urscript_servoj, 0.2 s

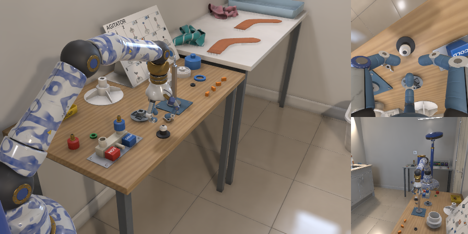R joints 42 44 -2 66 2 69 -125, 483 -396 71, 1 -1 -100, 16 99 -1, 38, tips 0 -27 132, 23 13 133, -23 13 133. Torso joints 406. Base. Camera -594 -274 751, 84 -14 -53, -15 -99 2
servoj([0.7292, 0.7716, -0.0408, 1.1598, 0.0304, 1.1997, -2.1830])
rq_move(188)
set_thumb([0.000, -0.027, 0.132])
set_index([0.023, 0.013, 0.133])
set_middle([-0.023, 0.013, 0.133])
set_torso([0.406])
set_base([0.000, 0.000, 0.0000])

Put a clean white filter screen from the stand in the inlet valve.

servoj([0.7577, 0.7909, -0.0364, 1.1444, 0.0250, 1.1897, -2.2320])
rq_move(187)
set_thumb([0.000, -0.026, 0.132])
set_index([0.023, 0.014, 0.133])
set_middle([-0.023, 0.013, 0.132])
set_base([0.000, 0.000, -0.0001])
